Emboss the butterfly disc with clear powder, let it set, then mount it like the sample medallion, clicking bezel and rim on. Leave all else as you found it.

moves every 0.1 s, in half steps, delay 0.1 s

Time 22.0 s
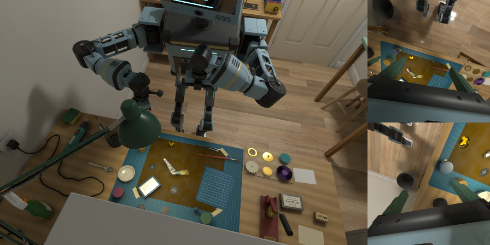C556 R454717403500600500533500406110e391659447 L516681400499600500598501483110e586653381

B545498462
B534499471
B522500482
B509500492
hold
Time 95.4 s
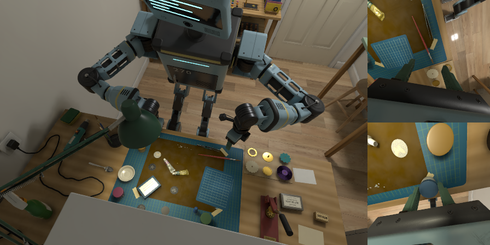C556 R468741391500600500403500523045e399677425 L564711361500600500572500570068e637671382

hold
hold
hold
hold
hold
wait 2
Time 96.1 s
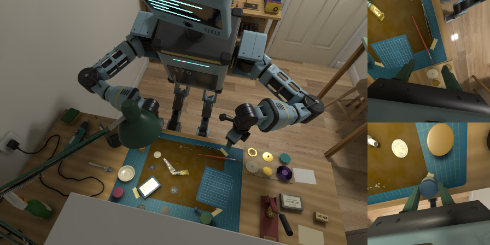C556 R468741391500600499403500523045e399678425 L564711361500600500572500570068e637671382

hold
R499506503500500500519
hold
hold
hold
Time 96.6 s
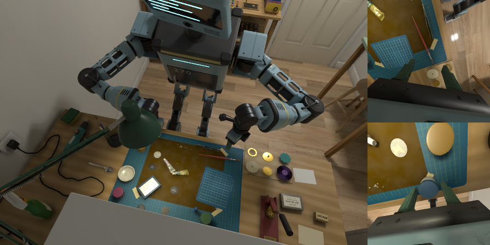C556 R468742392500600499403501523064e399678425 L564711361500600500572500570068e637671382

hold
hold
R501496497
R500488500
R500474500
R498452501
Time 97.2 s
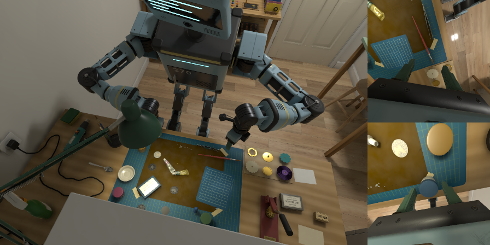C556 R468739392500600499403501523064e399677425 L564711361500600500572500570068e637671382

R491436501501502502510
R471432507
R447436513500504500500
R420444521502506499500e446454567
R402448526502508499500
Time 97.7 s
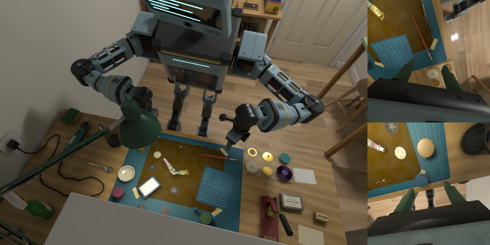C556 R457722395500600500404500526074e390666433 L564711361500600500572500570068e637671382

R396450527500508500500
R394450528501508502500
R394452528501508502500
R394456528501508502500
R393468529503508501500
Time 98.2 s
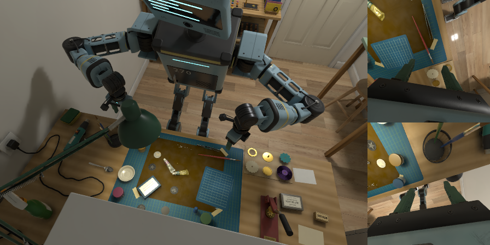C556 R428708402500600499406500534074e378659462 L564711361500600500572500570068e637671382

R393484529502508499500
R393504529500506500500
R391520531501506502500
R391530531501508502500
R391530531500508500500
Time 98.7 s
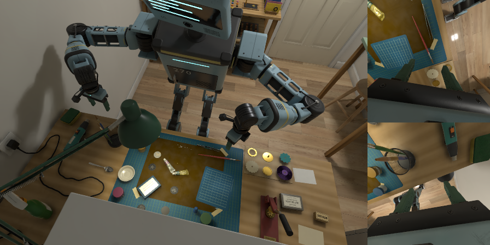C556 R397710411500600500408500540074e377657485 L564711361500600500572500570068e637671382

R391530531500508500500
R391530531501508502500
R395530530501508502500
R406526528498506501500
R429520520498504501500
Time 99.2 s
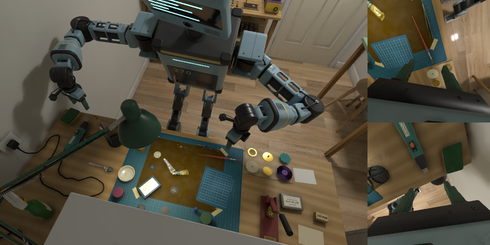C556 R368718419501600500411501547074e379656495 L564711361500600500572500570068e637671382

R457512511501504502500
R479506504
hold
hold
hold
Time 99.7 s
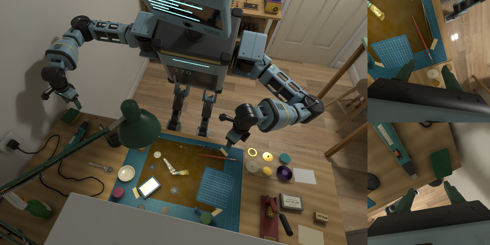C556 R362720421500600500412500548074e379656496 L564711361500600500572500570068e637671382

hold
hold
hold
R501500497
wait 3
B502498506
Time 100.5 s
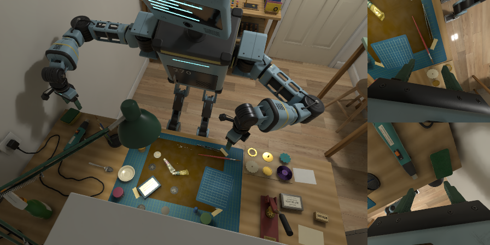C556 R362719421500600500412500548074e379656495 L564711361500600500572500570068e637671382

B506492521
B513485538
B518480551
R496504498 B519479555
B516482548
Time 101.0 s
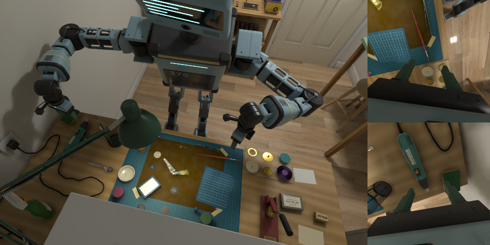C556 R362720392500600500406500535074e368656469 L570711363500600500561500580068e640671395

B512487535
B505494516
hold
hold
hold
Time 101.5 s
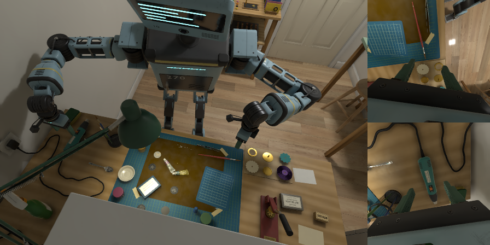C556 R364719381500600500404500529074e364656457 L574711365500600500555500583068e641671400

hold
hold
hold
hold
R498510494504500499500
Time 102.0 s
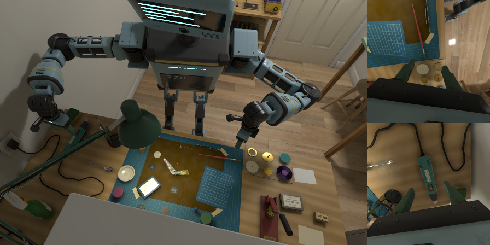C556 R364719381500600500404500529074e364656457 L574711365500600500555500583068e641671400

R497526488511500498500
R495546477520498494500
R493560471525498491500
R496568472525498491500
R496566479521498496500
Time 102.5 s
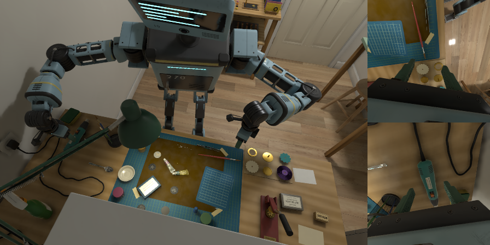C556 R362733374506598519404501527074e366663439 L573711364500600500555500583068e641671400

R497558492513498498500
R501552504
R502546511502500499500
R504540509500500500500
R502530506
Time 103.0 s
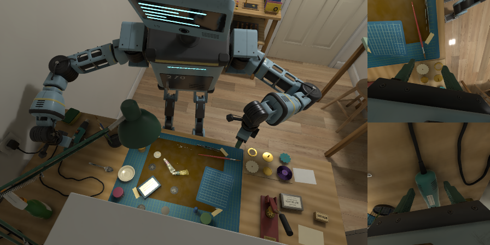C556 R362747375507596525404500527074e369669433 L573711365500600500555500583068e641671400

R501520504
R501510502
hold
hold
R500498500500500500460
R498498501500500500460
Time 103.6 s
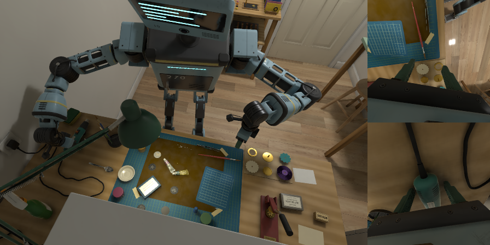C556 R363750375507597525404500527073e369669433 L574711365500600500555500583068e641671400

R500500500500500500460
R500500500500500500460
R500500500500500500490
R500500500500500500490
R500500500500500500490
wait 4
R500492500
R500480500
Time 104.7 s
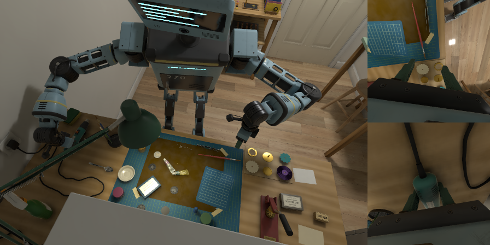C556 R362749375507597525404500527045e369669434 L574711365500600500555500583068e641671400

R499460498500502500500
R498444494500506500500
R494436483500518500500
R490434471500532500500
R486434457500546500500
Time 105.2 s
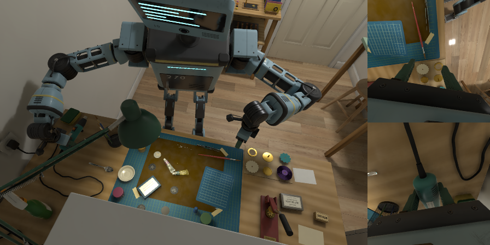C556 R361736373509597523407500536045e368666434 L574711365500600500555500583068e641671400

R484436446501554502500e513488458
R494444444501558502500e514486452 L497500499
R511452443501558502500 L491502501499496503460
R533466445501556502500 L468506502499490506500
R553476446500554500500 L440508503497482507500
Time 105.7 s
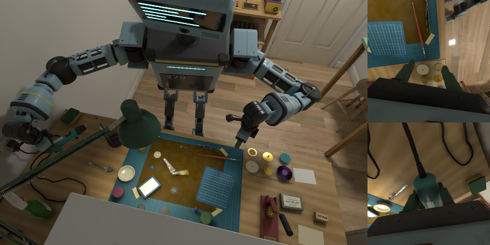C556 R361721358520597516438500579045e372663423 L572711365499600500553501585054e639672399

R564484451498546501500 L414512504498474511500
R571488456499538503500 L395516504497470514500
R576492467499526503500 L388516504498468516500
R580494476498514504500 L388516504498468516500
R582498483497506507500 L388516504499466517500
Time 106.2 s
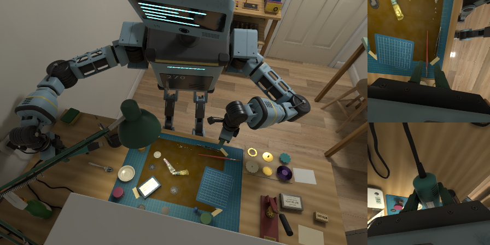C556 R380718346522597507470499595045e374664419 L545715365488599496529507595028e622681385

R582498483497502507500 L388516504499468517500
R580498484497502507500 L388516504499468517500
R577500486497502509500e512498478 L388516504502468518500
R568502494494500513500e508492483 L386514505503468519500
R559504502494498516500 L389514506503468519500e418528484
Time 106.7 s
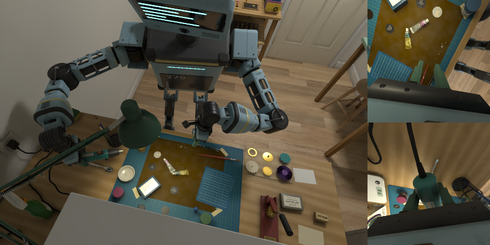C556 R402718342513599504473500596045e376663414 L513719367474596491497508600028e599691376

R553504508493496519500 L388514504503468519500
R548504512493496522500 L388512501503470519500
R545506511491496523500 L396510498502476525500
R545506511491496523500 L406504492498482530500
R546504513494496523500 L420494483493490533500
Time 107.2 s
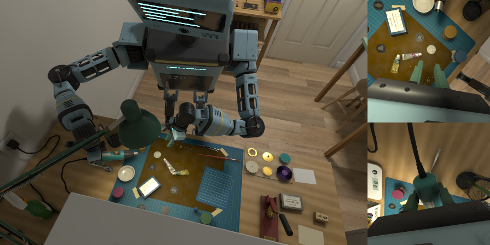C556 R416720344492600496470501595045e379664410 L483723367458590485469501595028e579699376

R546504513494496523500 L427486476489496538500
R545504511494496523500 L433482474486500540500
R543502510494496520500 L435482473484500541500
R532500508495498515500 L436480475484500541500
R520500506497498509500 L440482474485500539500
